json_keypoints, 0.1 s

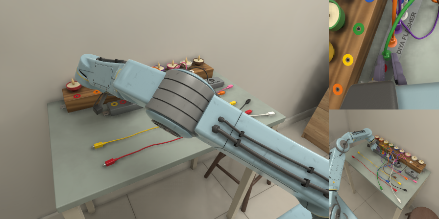R 703 246 838, 32 -56 -76, -86 -50 0, 15. Base. Camera 91 419 1244, 71 -38 -60, -45 -89 2
{"arm": {"points": [664.0, 312.7, 929.8, 717.7, 254.4, 838.1, 687.7, 236.9, 838.2]}, "base": [0.0, 0.0, 0.000]}

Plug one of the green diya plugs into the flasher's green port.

{"arm": {"points": [661.7, 317.7, 935.2, 715.2, 259.2, 843.5, 685.2, 241.7, 843.7]}, "base": [-0.2, 0.0, 0.000]}
